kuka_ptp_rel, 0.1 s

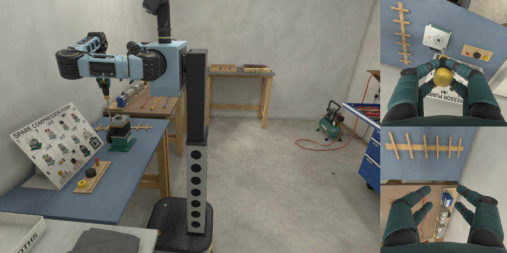R joints 86 90 -82 138 74 -83 38, 404 -327 325, 36 -9 -93, 92 19 34, 46, tips 18 -31 131, 19 31 131, -19 31 131, -19 -31 131. L joints 93 24 -77 110 -82 102 -165, 375 27 380, 0 0 -100, -31 95 0, 8, tips 19 10 130, 19 -14 130, -19 -13 130, -19 11 130. Torso joints 823. Base. Camera -204 1111 667, 11 -90 -42, -99 -12 0

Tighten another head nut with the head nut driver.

L: GRIP(0.0)
L: SET_thumb({thumb_x -0.1, thumb_y 1.8, thumb_z 0.2})
L: SET_index({index_x 0.0, index_y -2.1, index_z 0.1})
L: SET_middle({middle_x 0.0, middle_y -1.7, middle_z 0.1})
L: SET_ring({ring_x 0.0, ring_y 2.2, ring_z 0.1})
